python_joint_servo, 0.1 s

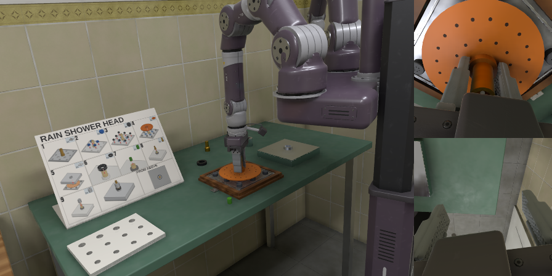R joints 56 14 20 105 0 40 -56, 264 -491 316, 1 0 -100, 0 -100 0, 94. L joints -24 40 51 87 -1 2 40, 337 64 48, 0 0 -100, 25 -97 0, 34. Torso joints 854. Base. Camera -255 953 510, 60 -74 -31, -79 -61 -10
right.servo_j([0.981, 0.245, 0.357, 1.826, 0.005, 0.705, -0.985])
right.gripper.move(0.094)
left.servo_j([-0.422, 0.693, 0.895, 1.522, -0.019, 0.033, 0.694])
left.gripper.move(0.034)
torso.move(0.854)
base.move(0.000, 0.000, 0.000)

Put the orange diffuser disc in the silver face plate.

left.servo_j([-0.421, 0.700, 0.896, 1.515, -0.026, 0.035, 0.700])
left.gripper.move(0.050)
